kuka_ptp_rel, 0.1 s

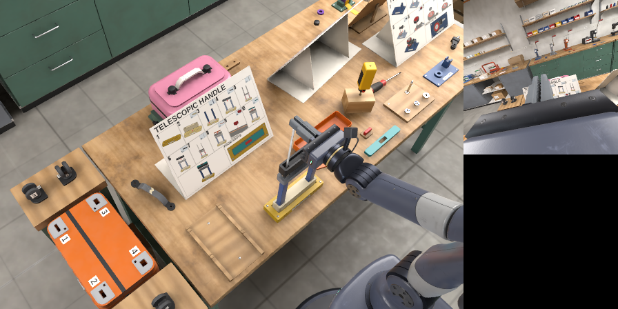R joints 2 -3 123 -5 -30 4, 508 -2 1312, 100 2 0, 2 -100 0, 5. Torso joints 587. Base. Camera 94 544 2189, 42 -35 -84, -64 -77 0

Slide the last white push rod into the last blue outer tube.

PTP_REL {A1 -0.03, A2 2.60, A3 1.57, A4 0.44, A5 -4.16, A6 -0.53}
GRIP(0.0)
